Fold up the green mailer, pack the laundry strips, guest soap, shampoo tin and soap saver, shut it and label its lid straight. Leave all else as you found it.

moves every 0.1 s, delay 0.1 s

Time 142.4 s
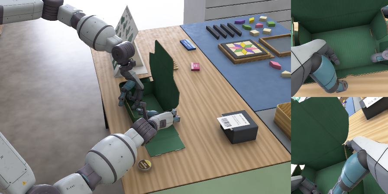C535 R502722529476537590596520517119t527477647i531639648m505640649e411700393 L467726549462577448430439461037t522483653i522406654m509446593e377630627

R497515503i499499500 L501481500t500490500i500506501
Rt488499499 L502460501t500499500i500502500e497480506
Rt489500500i499499500 L500448503t501493499i501510498m500500498e495473508
Rt502499500 L496449514499500501500t502481496i503519496m500501496e489474511
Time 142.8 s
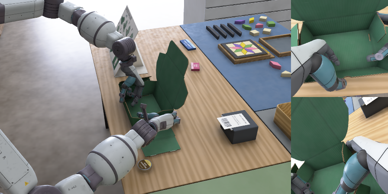C535 R502726529477537590597519517119t516477645i530639648m508640648e410700392 L468718549461576448431438462029t521476653i522408655m509446593e376626629

Rt507500501i500501500 L493459525498498502500t502470493i504529493e481480515
Rt508500501 L492469529497491502500t499505501i499495501m500500502e476486518
Ri501502500 L492478528495485502500t499512503i498488504e473491518
L492483527494483503500t499514504
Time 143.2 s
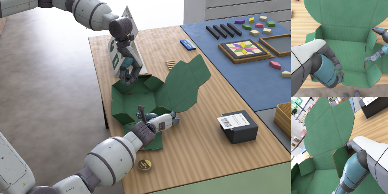C535 R501725530478535591597517517119t520476646i529640648m506640648e409701392 L465697559465574442436436457007t522462651i524422652m509446591e365615637

L494486527495482503500
L495498527495482503500
L499506527495482502500
Ri500499500 L502512528495482502500
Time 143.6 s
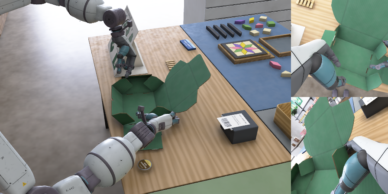C535 R501725530478535591597517517119t521476646i530641648m506640649e409701392 L463692568479569430449432448020t522470653i522413655m509446593e357615642

L503517528495482502500e484507507
Ri500499499 L504521529495482502500e486508506
L504522529495482502500e488510504
L504521529495482502500e487510504
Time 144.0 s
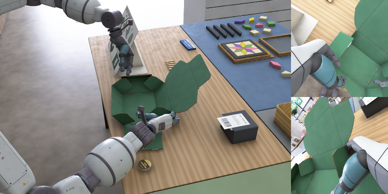C535 R501726530478535591597517517119t521476646i530639648m506640649e409701392 L465697580497563422465426442020t522470653i522413655m509446593e349618645

Ri500501500 L505521528495482501500e488509503
L503525525495482501500
L503524521495482501500
L500530513495482502500
